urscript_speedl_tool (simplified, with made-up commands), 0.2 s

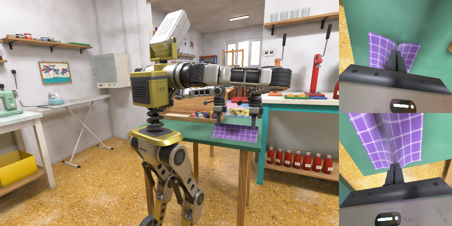R 470 334 956, 0 100 0, 47 0 88, 2. L 297 335 1052, 0 100 0, 47 0 88, 2. Base. Camera 399, -1 23 97, 100 5 0

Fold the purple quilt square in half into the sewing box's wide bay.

right: speedl(in_tool([0.000, 0.000, -0.117, 0.00, 0.00, 0.00]), a=5)
right: rq_move(254)
left: speedl(in_tool([-0.005, 0.000, -0.111, 0.00, 0.00, 0.00]), a=5)
left: rq_move(251)
set_base([0.000, 0.000, 0.00])
